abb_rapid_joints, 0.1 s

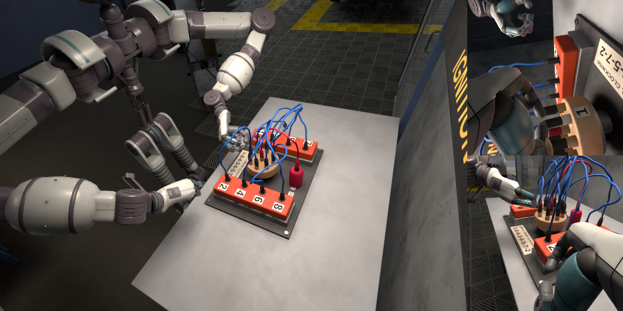R joints 83 84 -102 120 125 -37 -35, 421 -282 124, -29 36 -89, 67 74 8, 7, tips 25 39 133, 26 77 135, 8 55 93. L joints 90 42 -125 135 -29 -63 38, 524 8 151, 91 5 -42, -10 99 -10, 5, tips 21 -41 132, 27 -77 134, 9 -56 80. Torso joints 561. Base. Camera 898 -598 807, -43 57 -70, 87 48 -14
T_ROB_R: MoveAbsJ [83.1,84.4,-102.4,119.5,125.5,-36.6,-35.2], vmax, fine, tool0;
T_ROB_R: g_MoveTo 6.8;
T_ROB_R: Set_thumb [24.5,38.8,133.0];
T_ROB_R: Set_index [26.5,77.5,135.3];
T_ROB_R: Set_middle [8.3,54.5,93.0];
T_ROB_L: MoveAbsJ [89.9,42.3,-124.8,135.3,-28.5,-63.3,37.5], vmax, fine, tool0;
T_ROB_L: g_MoveTo 5.1;
T_ROB_L: Set_thumb [21.3,-41.0,131.8];
T_ROB_L: Set_index [26.5,-76.8,133.9];
T_ROB_L: Set_middle [8.9,-56.1,79.7];
Set_torso [561.1];
Set_base [0.0,0.0,0.0];

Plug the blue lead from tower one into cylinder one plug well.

T_ROB_R: MoveAbsJ [82.9,84.2,-102.6,119.4,125.5,-36.5,-35.2], vmax, fine, tool0;
T_ROB_R: g_MoveTo 7.1;
T_ROB_R: Set_thumb [24.5,38.9,133.0];
T_ROB_R: Set_index [26.6,78.0,135.0];
T_ROB_R: Set_middle [9.0,54.3,93.7];
T_ROB_L: MoveAbsJ [95.5,42.8,-124.4,137.2,-13.5,-59.5,36.9], vmax, fine, tool0;
T_ROB_L: g_MoveTo 5.3;
T_ROB_L: Set_thumb [24.3,-39.0,132.8];
T_ROB_L: Set_index [26.5,-77.1,134.9];
T_ROB_L: Set_middle [8.9,-54.1,88.7];
Set_torso [562.2];
Set_base [0.0,-0.1,0.0];
